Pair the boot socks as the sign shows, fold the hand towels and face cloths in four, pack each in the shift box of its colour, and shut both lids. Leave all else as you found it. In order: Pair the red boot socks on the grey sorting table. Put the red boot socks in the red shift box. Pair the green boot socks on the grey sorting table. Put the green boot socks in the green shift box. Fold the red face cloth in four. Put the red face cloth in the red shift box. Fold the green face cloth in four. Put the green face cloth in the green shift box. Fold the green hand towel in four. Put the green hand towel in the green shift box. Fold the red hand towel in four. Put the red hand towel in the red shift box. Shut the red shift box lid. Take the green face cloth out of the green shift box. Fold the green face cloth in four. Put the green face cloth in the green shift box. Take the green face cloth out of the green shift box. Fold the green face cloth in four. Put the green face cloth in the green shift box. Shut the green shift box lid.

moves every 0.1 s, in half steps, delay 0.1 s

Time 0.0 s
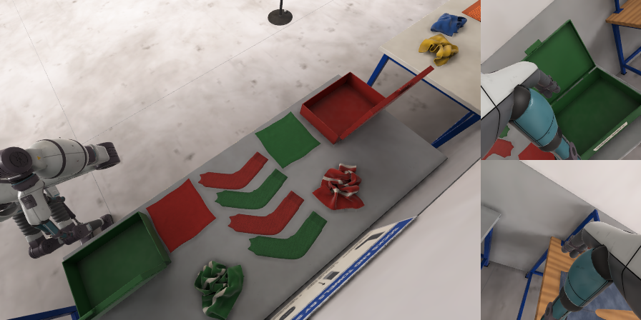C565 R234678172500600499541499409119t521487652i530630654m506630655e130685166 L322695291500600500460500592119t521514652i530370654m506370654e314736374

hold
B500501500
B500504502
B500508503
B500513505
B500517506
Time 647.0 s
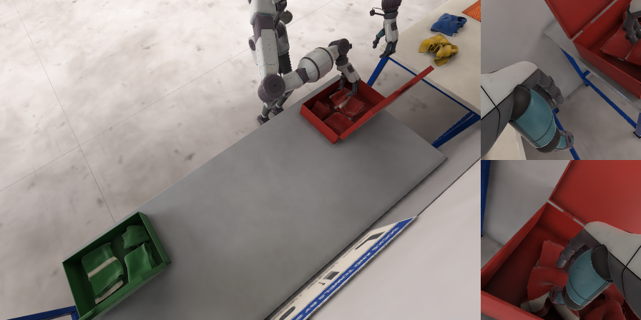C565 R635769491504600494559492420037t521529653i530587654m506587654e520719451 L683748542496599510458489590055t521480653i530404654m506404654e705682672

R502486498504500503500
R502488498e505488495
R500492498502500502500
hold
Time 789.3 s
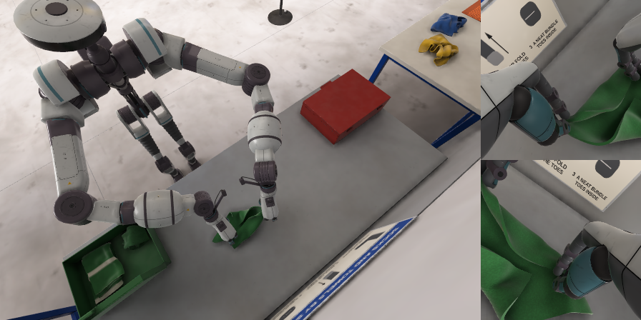C565 R466781289504600495559493420000t522548654i530568655m506566655e338691299 L509763307499600500475500597000t522461652i530440654m505444652e500699447

Rt500505500i500493499
Rt500503499i500497499m500498499
Rt501514496i499490497m501496498
Rt503526490i499482493m501491496
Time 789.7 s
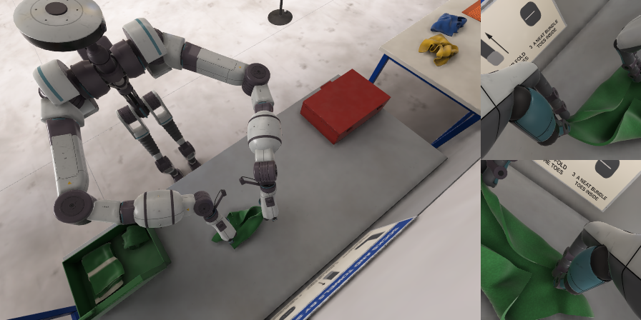C565 R466781289504600495559493420000t521550654i530564655m506562655e338691299 L509763308499600500475500597000t522461652i530440654m505444652e500699447

Rt505534485i499478490m501489494
R500502500t505533485
R500504500
hold
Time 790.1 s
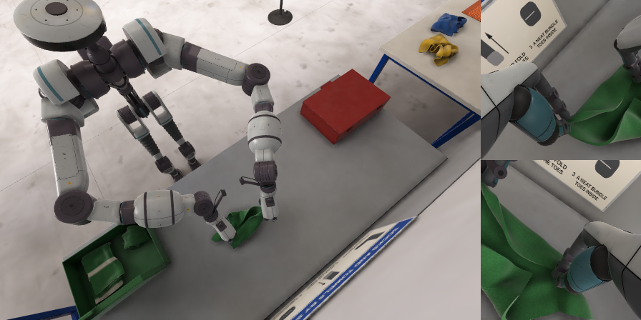C565 R466781289504600495559493420000t520553653i529563655m505558653e338692299 L509763308499600500475500597000t522461652i530440654m505444652e500699447

hold
hold
R500502500
R500504500
hold
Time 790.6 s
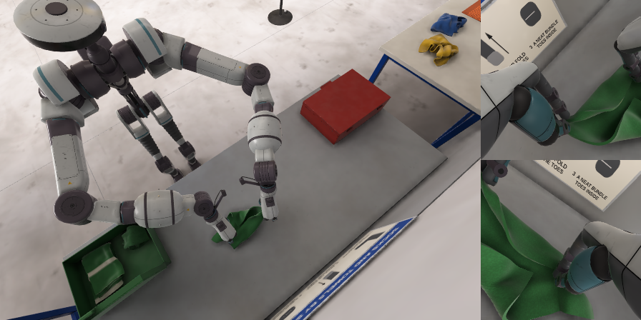C565 R466782289504600495559493420000t520553653i528563655m505558653e338692299 L509763308499600500475500597000t522461652i530440654m505444652e500699447

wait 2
R500502500
R500504500
hold
R500504500
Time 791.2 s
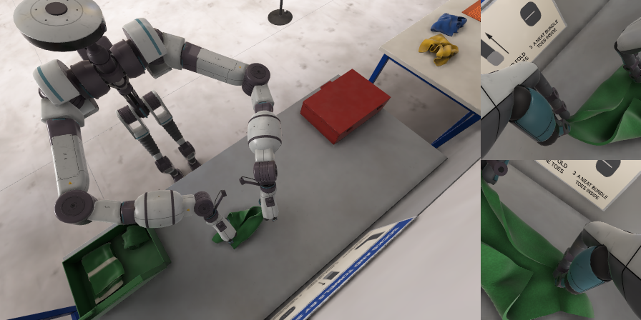C565 R466782289504600495559493420000t520553653i528563655m505558653e338692299 L509763308499600500475500597000t522461652i530440654m505444652e500699447

R500504500
R500504500
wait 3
R500502498t505529487i500480491m501494497
R503502496t503507496i501499498m500509501
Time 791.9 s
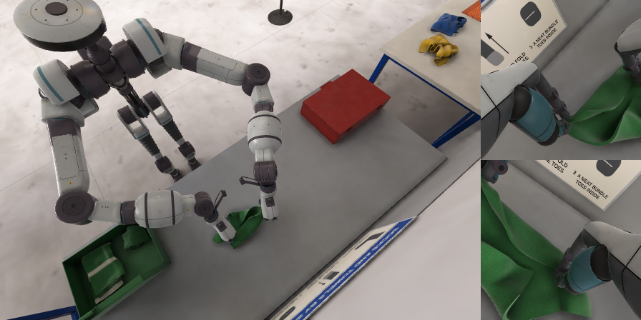C565 R466783289504600495559493420000t520553653i528564655m505558653e338693299 L509763308499600500475500597000t522461652i530440654m505444652e500699447

R505502495t501472502i501531503m498538505
R505502495t501455501i500547501m497553503
R505502493t502458502i500544499m501544500
R505502493t500470499i498530495m503528496
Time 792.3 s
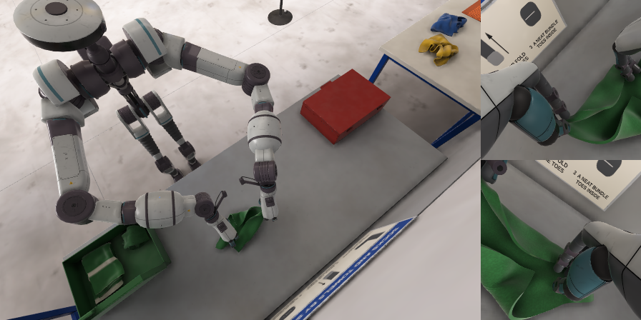C565 R467783288504600495559493420053t521524655i531597658m503598657e339693300 L509763308500600500475500597000t522461652i530440654m505444652e500699447

R503502492t500487499i498518494m504517495
R503500494t499494499i498512496m503511496
R505500495i500499501
R505500495i501492503m500497501
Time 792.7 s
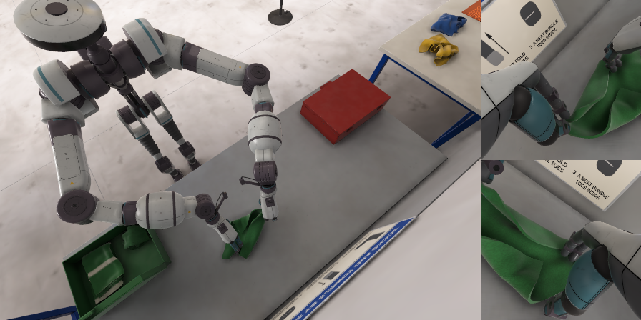C565 R468783287504600495559493420095t521505654i529621651m508620651e340693300 L509763307499600500475500597000t522461652i530440654m505444652e500699447

R505500495m498492503
R505502495m498491503
R505504495
R503506494i500499500m499496501
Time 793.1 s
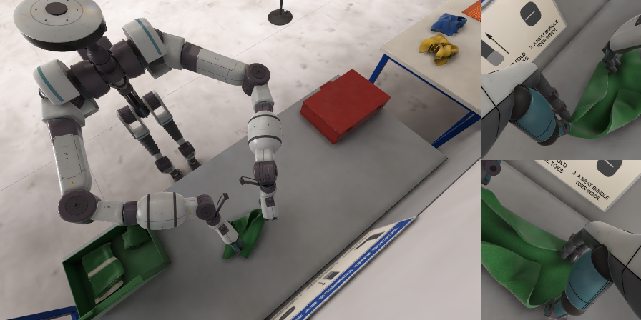C565 R469783286504600495559493420087t521505653i530612654m506613654e340693300 L509763308499600500475500597000t522461652i530440654m505444652e500699447

R505506495m499497501
R505504495
R503502494
R503502492
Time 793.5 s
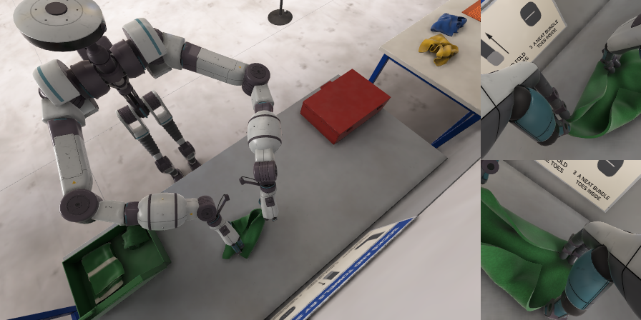C565 R470784285504600495559493420085t521505653i530611654m506610655e341694300 L509763308500600500475500597000t522461652i530440654m505444652e500699447

R505504493
R505504493m500501500
R503502492m500502500
R503502492m500503500
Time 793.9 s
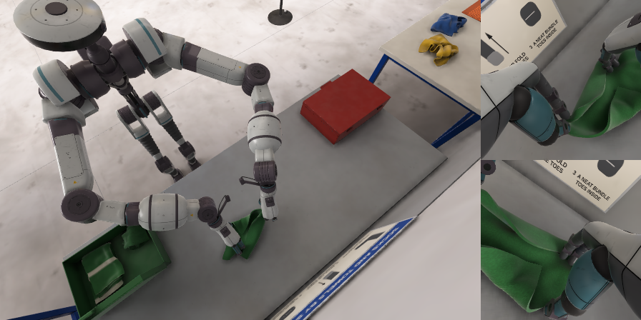C565 R470784283504600495559493420084t521505653i530611654m506609655e342694301 L509763308500600500475500597000t522461652i530440654m505444652e500699447

R503504492
R503504492m500503500
R503504492i500501500
R505504495m500503500
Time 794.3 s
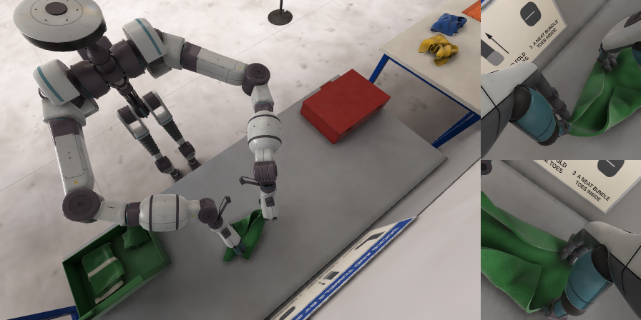C565 R471784282504600494559493420085t521505653i530611654m506611654e343694301 L509763308500600500475500597000t522461652i530440654m505444652e500699447

R505502495
R505502493
R505504493
R505504495
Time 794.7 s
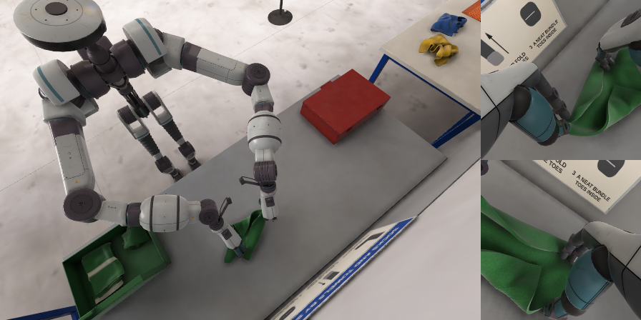C565 R472784281504600495559493420086t521505653i530611654m506612654e344695302 L509763308500600500475500597000t522461652i530440654m505444652e500699447

R505502495m500501501
R505502493i500502501
R503504494
R503504496
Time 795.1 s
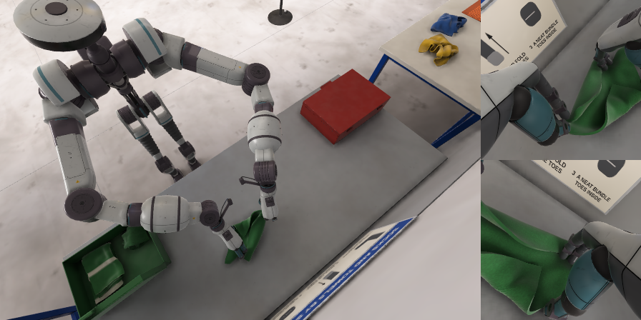C565 R473784280504600495559493420086t521505653i530612655m506612655e344695302 L509763308500600500475500597000t522461652i530440654m505444652e500699447

Ri500504500
Rt500504500i500501499m500499499
Rt500508501i500498500m500497500
Rt501513500i500493500m500496499
Rm500495500
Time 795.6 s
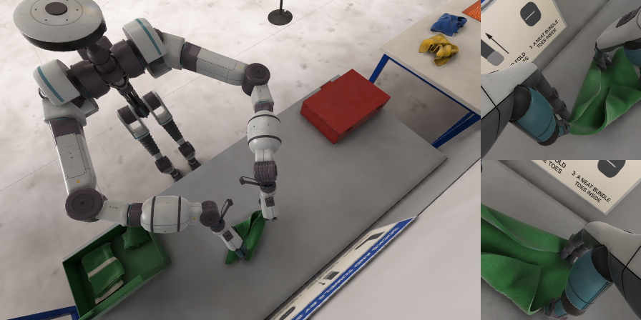C565 R473784279505600494559493420081t521510654i530612655m506611654e344695302 L509763308499600500475500597000t522461652i530440654m505444652e500699447

Rt500503500i500497500m500497500
Rt499500500i500497500m500496501
hold
Rt500499499
hold
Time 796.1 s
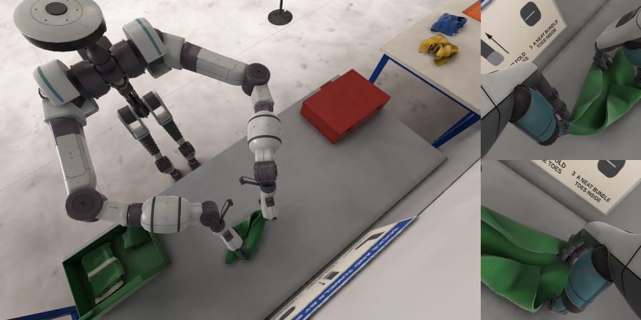C565 R473784279505600494559493420071t521516653i530608655m506606655e344695302 L509763308499600500475500597000t522461652i530440654m505444652e500699447

R498502502t500501500i500498500m500497500
R496492501502500502500t501511499i500491499m500493499 L498494500502496500500
R492480501504500503500t501522498i500484499m500490499 L494484497502492500500
R486464500505500505500t502530495i500478498m500487498 L490472497502490500500
